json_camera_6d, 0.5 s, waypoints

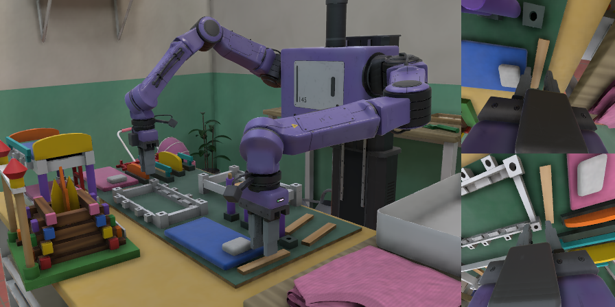R -249 46 1323, 5 97 24, -52 -19 83, 30. L 65 181 867, 3 97 24, 60 18 -78, 30. Base. Camera 440, -3 -97 -25
{"right": {"position": [-0.249, 0.046, 1.323], "rotation": [-0.851, 0.165, -0.498, -0.523, -0.185, 0.832], "gripper": 0.030}, "left": {"position": [0.065, 0.181, 0.867], "rotation": [0.799, -0.168, 0.577, 0.601, 0.179, -0.779], "gripper": 0.030}, "base": [0.000, 0.000, 0.000]}

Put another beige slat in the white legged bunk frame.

{"right": {"position": [-0.295, 0.075, 1.338], "rotation": [-0.862, 0.156, -0.482, -0.505, -0.195, 0.841], "gripper": 0.030}, "left": {"position": [0.065, 0.181, 0.867], "rotation": [0.799, -0.169, 0.577, 0.601, 0.180, -0.779], "gripper": 0.030}, "base": [0.000, 0.000, 0.000]}
